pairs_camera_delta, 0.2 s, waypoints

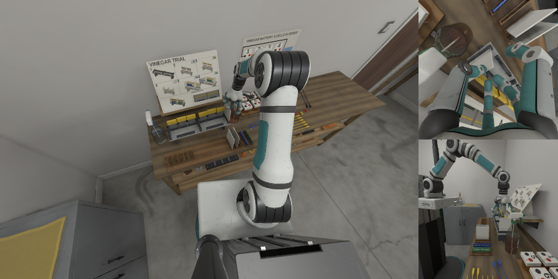R 140 -214 910, -10 52 85, -94 23 -25, 20, tips 0 -18 147, 58 -19 146, 10 15 146, -10 15 146, -59 -19 146. Base. Head -5 58. Camera 892, 0 -52 -85

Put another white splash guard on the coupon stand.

position x=+12 y=+34 z=-13 rotation rx=-0.6 ry=-0.4 rz=+0.2 grip=+1 thumb thumb_x=+0 thumb_y=+0 thumb_z=-1 index index_x=-1 index_y=+0 index_z=+0 middle middle_x=+1 middle_y=+0 middle_z=+0 ring ring_x=+1 ring_y=-1 ring_z=+0 little little_x=+1 little_y=+0 little_z=+0
